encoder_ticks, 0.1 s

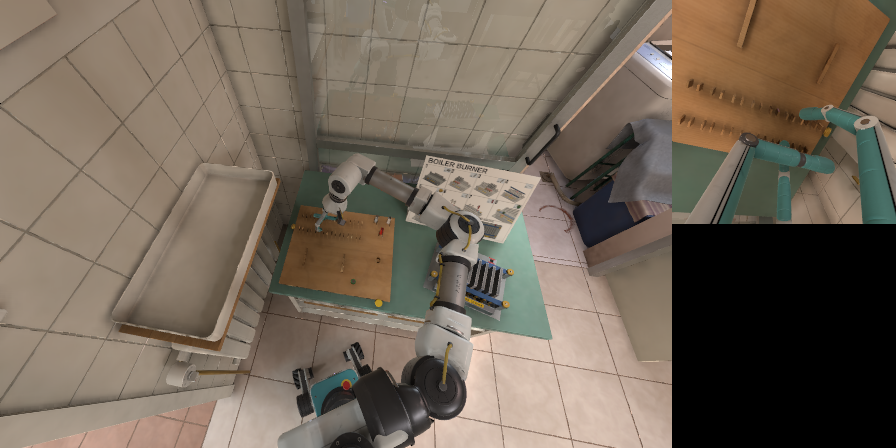R joints 98 48 -85 85 -86 84 164, 640 -177 126, 11 19 -97, 59 78 22, 61, tips 0 53 154, 25 14 200, -25 15 200. Torso joints 245. Base. Camera 160 -33 992, 47 -18 -86, -36 -93 0
3161,2596,1085,3015,1074,2998,3910,61,0,53,154,25,14,200,-25,15,200,245,0,0,2048

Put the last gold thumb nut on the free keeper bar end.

3157,2472,1085,2875,1064,2979,3850,61,0,53,154,25,15,200,-25,15,200,245,0,0,2048
